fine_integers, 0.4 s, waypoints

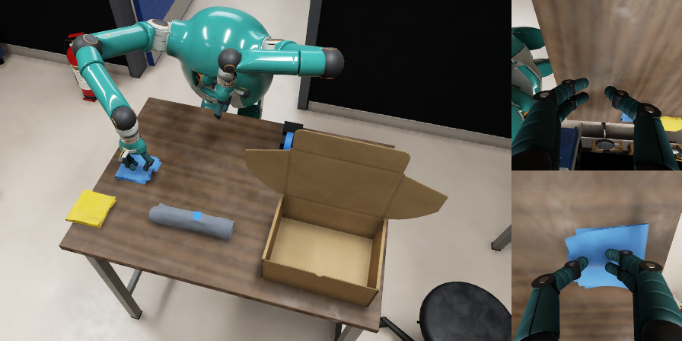R 583 -134 41, 2 -1 -100, 0 -100 1, 24, tips 0 -21 146, 12 20 146, -12 20 147. L 377 106 174, -4 -20 -98, 100 -1 -4, 23, tips 0 21 146, 12 -20 147, -12 -19 147. Base. Camera 1321 470 1184, -58 -15 -80, -25 97 1
58263,-13377,4060,31278,16,343,2404,0,-2116,14576,1152,2020,14626,-1152,1977,14674,37710,10629,17355,21421,21245,-2571,2286,0,2054,14577,1151,-1971,14712,-1152,-1914,14655,0,0,0

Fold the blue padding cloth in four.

58232,-13454,2103,31328,-6,418,2382,0,-2093,14570,1152,2076,14657,-1152,1966,14667,37699,10638,17343,21423,21245,-2566,2279,0,2126,14555,1151,-1937,14702,-1151,-1898,14647,-1,0,-1
